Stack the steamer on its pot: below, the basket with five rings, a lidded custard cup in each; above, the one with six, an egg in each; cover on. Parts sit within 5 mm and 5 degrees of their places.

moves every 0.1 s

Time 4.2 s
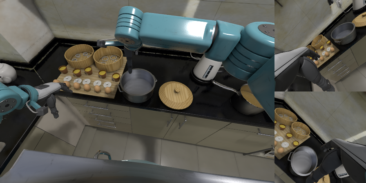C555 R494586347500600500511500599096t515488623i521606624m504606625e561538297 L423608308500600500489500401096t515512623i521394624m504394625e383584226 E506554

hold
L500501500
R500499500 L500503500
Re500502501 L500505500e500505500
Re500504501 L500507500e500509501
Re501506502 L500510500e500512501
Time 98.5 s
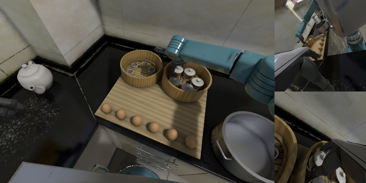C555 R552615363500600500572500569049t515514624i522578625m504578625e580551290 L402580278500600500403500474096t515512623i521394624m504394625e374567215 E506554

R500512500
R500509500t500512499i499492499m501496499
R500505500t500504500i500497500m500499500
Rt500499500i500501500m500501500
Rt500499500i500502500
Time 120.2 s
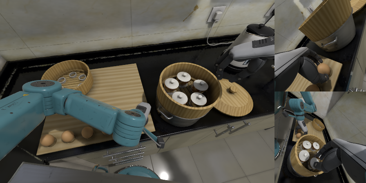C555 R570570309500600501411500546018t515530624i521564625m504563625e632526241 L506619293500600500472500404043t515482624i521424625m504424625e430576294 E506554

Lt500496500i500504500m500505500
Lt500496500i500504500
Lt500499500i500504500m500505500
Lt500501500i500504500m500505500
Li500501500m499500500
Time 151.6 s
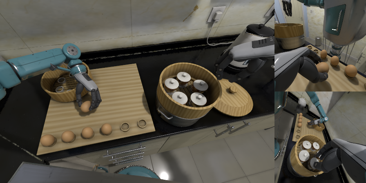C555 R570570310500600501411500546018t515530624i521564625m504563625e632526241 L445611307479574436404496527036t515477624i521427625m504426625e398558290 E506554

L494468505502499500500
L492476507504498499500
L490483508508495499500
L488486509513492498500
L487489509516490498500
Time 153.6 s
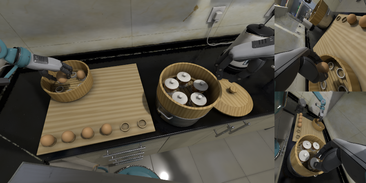C555 R570570310500600501411500546018t515530624i521564625m504563625e632526241 L416598334488597522406496465036t515477624i521427625m504426625e368540254 E506554

L485505513515491507500
L485505514515491507500
L485506514515491507500
L485506514515490507500
L486506513515490507500
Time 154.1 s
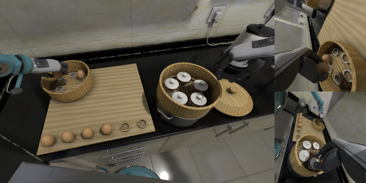C555 R570570310500600501411500546018t515530624i521564625m504563625e632526241 L408601342471586543414496449036t515477624i521427625m504426625e367540250 E506554

L486506513515491507500
L485506514515491507500
L485507514515491507500
L487508513515490507500
L489510512515491507500
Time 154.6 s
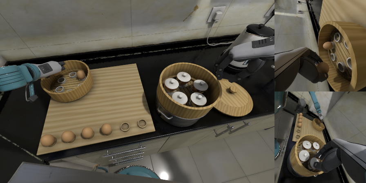C555 R570570310500600501411500546018t515530624i521564625m504563625e632526241 L399604350451566557425503433036t515477624i521427625m504426625e368543251 E506554

L491513510512493505500
L493517508508496503500e505511511
L495522506504498502500
L497524504
L499521500
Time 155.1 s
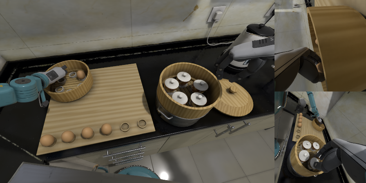C555 R570570309500600501411500546018t515530624i521564625m504563625e632526241 L396614353445558561429506430036t515477624i521427625m504426625e370549256 E506554

L500513500
L500506500
L500502500
hold
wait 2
L500505500
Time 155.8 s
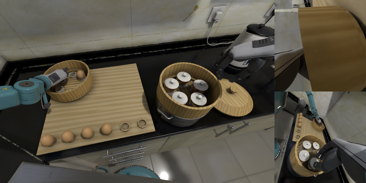C555 R570570309500600501411500546018t515530624i521564625m504563625e632526241 L396617353445558561429506430036t515477624i521427625m504426625e371551256 E506554

L499509499500499500500
L500510500500497500500
L501507501500494500500
L502505501500492500500
L501504500500492500500
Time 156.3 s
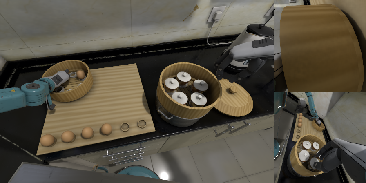C555 R570570309500600501411500546018t515530624i521564625m504563625e632526241 L396621353441558557434506425036t515477624i521427625m504426625e372554259 E506554

L500503500500495500500
Lt501489498i500508499m500503500
Lt501496500i500503500m500501500
Lt500501500i500499500m500499500
Lt500501500i500499500m500499500
L499502500t501502500i500498500m500498500
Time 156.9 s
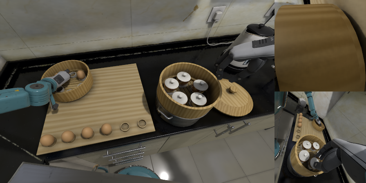C555 R570570310500600501411500546018t515530624i521564625m504563625e632526241 L396621353438557554438506422039t515479624i521426625m504425625e373555260 E506554

Lt501502500i500498500m500497500
Lt500506500i500495500m500495500
Lt500506500
Lm500499500
hold
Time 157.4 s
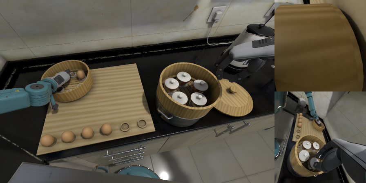C555 R570570309500600501411500546018t515530624i521564625m504563625e632526241 L396622353439558554437506422050t515485624i521420625m504421625e373555260 E506554

hold
Lt500501500
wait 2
L501494501
L502487501
L502476501
L502468499t500499500i500501500
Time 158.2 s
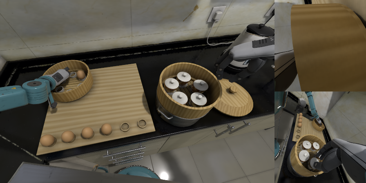C555 R570570309500600501411500546018t515530624i521564625m504563625e632526241 L397616353438557554438506422051t515486624i521420625m504421625e372553259 E506554

L507468493498503498500
L513474487495507497500
L519482480493511495500
L524489475492514494500
L526492473491515493500
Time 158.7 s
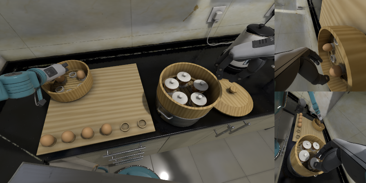C555 R570570309500600500411500546018t515530624i521564625m504563625e632526241 L405605345450566556427504431050t515485624i521421625m504421625e368543252 E506554

L526493472491515493500
L526493472491515493500
L526494473491515494500
L527495473490515494500
L527496474490515494500
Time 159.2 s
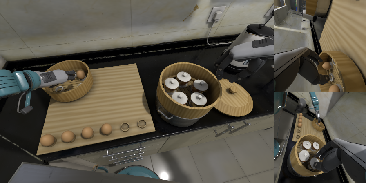C555 R570570309500600501411500546018t515530624i521564625m504563625e632526241 L420602331474580555412503453050t515485624i521421625m504421625e366537244 E506554

L527497474489515496500
L528498474489515499500
L529500473488515500500
L529500473488515500500
L529500474488515501500
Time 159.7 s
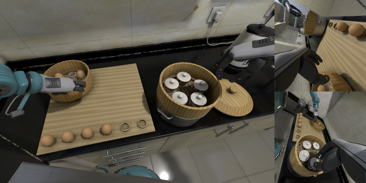C555 R570570309500600501411500546018t515530624i521564625m504563625e632526241 L435601317489590543403499477050t515485624i521421625m504421625e366537246 E506554

L528501474488515501500
L528501474488515501500
L529501474488515500500
L529501474488515500500
L529501475488515500500e510511526
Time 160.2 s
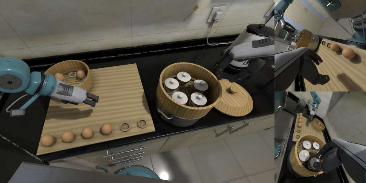C555 R570570309500600501411500546018t515530624i521564625m504563625e632526241 L450602302497597525400496505050t515485624i521421625m504421625e369543255 E506554

L529501475488514501500
L529501475489514501500
L528503475488515501500
L525506478489514500500
L520514483492510500500
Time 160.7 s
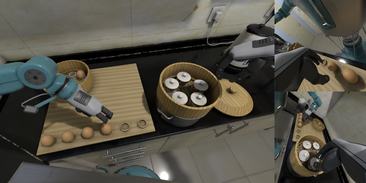C555 R570570309500600501411500546018t515530624i521564625m504563625e632526241 L464603289500600505405498531050t515485624i521421625m504421625e377551270 E506554

L514521488495506500500
L507521494
L502516498
L500509500500500500500
hold
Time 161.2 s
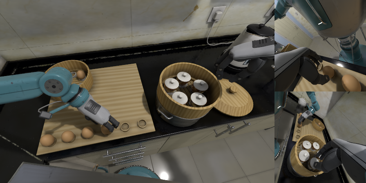C555 R570570309500600501411500546018t515530624i521564625m504563625e632526241 L468612286500600500407500536050t515485624i521421625m504421625e381556273 E506554

L500500500
hold
hold
L500504500
L500508500
L499513499
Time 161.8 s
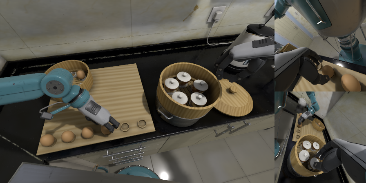C555 R570570309500600501411500546018t515530624i521564625m504563625e632526241 L468613285500600500407500536050t515485624i521421625m504421625e381557273 E506554

L499516499t500497500i500503500m500503500
L500515500i500502500m500501500
L500511500t500492499i500505499m500502499
L500506500t500499500i500501500m500501500
Lt500494500i500505500m500503500
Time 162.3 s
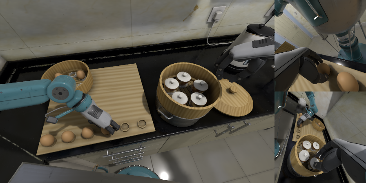C555 R570570309500600501411500546018t515530624i521564625m504563625e632526241 L468620285500600500407500536041t515480624i521425625m504423625e381559272 E506554

Lt500502501i500499501m500501501
Lt500499500i500502500m500502500
Lt500502500i500505500m500505500
hold
Li500505500m500505500
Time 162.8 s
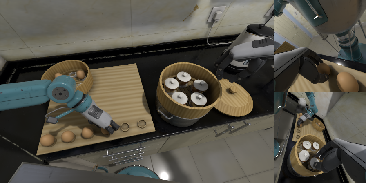C555 R570570309500600501411500546018t515530624i521564625m504563625e632526241 L468620285500600500407500536038t515481624i521429626m504427625e381559272 E506554

Li500499500m500505500
Lm500505500
Lt500496499i500504499m500501499
Lt500490499i500509499m500502499
Lt501484497i500512497m501504498
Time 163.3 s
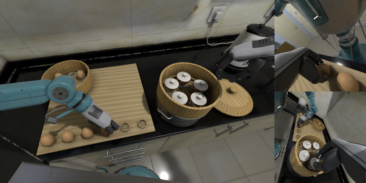C555 R570570309500600501411500546018t515530624i521564625m504563625e632526241 L468620285500600500407500536035t515480624i521430626m504430625e381559272 E506554

Lt501490498i499508498m500504499
Li499508498
Lm500504499
Lt501490498
Lt501488498i500509498
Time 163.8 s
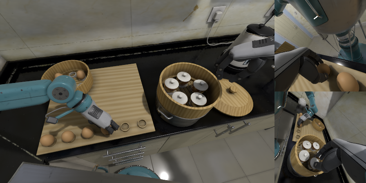C555 R570570309500600501411500546018t515530624i521564625m504563625e632526241 L468620285500600500407500536034t515479624i521431625m504431625e381559272 E506554

Lt501487498i500510498m500505499
Lt501486497i499511497
L500498500
L500495500m501505498
L499488501
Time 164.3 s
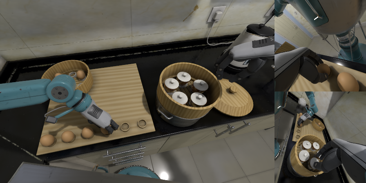C555 R570570309500600501411500546018t515530624i521564625m504563625e632526241 L468618285500600500407500536033t515479624i521431625m504431625e381559272 E506554

L499481501
L495479504
L489482508500498500500
L480486515500497500500
L472487522500496500500
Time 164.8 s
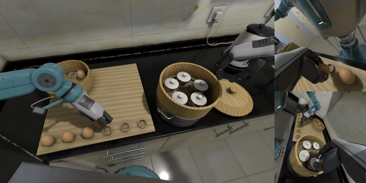C555 R570570309500600501411500546018t515530624i521564625m504563625e632526241 L463610289500600500406500534033t515479624i521431625m504431625e378554270 E506554

L466487527499495500500
L462486529500495500500
L460485531500494500500
L459484531500494500500
L459484532500494500500
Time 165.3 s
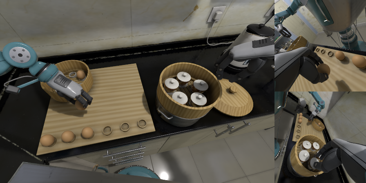C555 R570570309500600501411500546018t515530624i521564625m504563625e632526241 L442602305501600500403501524033t515479624i521431625m504431625e372547263 E506554

L459485532500495501500
L459486531500494501500
L459487532500494500500e500493502
L458490532500494500500
L458493532500494501500
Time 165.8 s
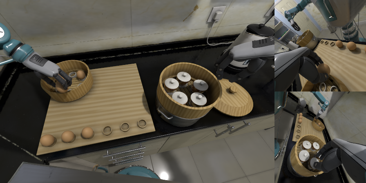C555 R570570309500600501411500546018t515530624i521564625m504563625e632526241 L420595322501600500401501513033t515479624i521431625m504431625e372544263 E506554

L458498532500494501500
L459501532501494501500
L463506529501495501500
L470513523500495501500
L479520517
